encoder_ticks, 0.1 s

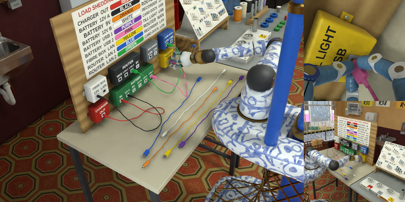R joints 88 94 77 117 19 -33 73, 631 -205 69, 92 -1 -39, -39 4 -92, 10, tips 0 -9 143, 14 4 145, -15 5 146. Torso joints 557. Base. Camera -273 1088 975, 52 -61 -60, -80 -60 -8
3044,3115,2928,3382,2266,1668,2877,10,0,-9,143,14,4,145,-15,5,146,557,0,0,2048

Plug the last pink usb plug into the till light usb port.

3038,3118,2928,3375,2264,1669,2877,31,0,-23,147,20,13,147,-20,13,147,557,0,0,2048
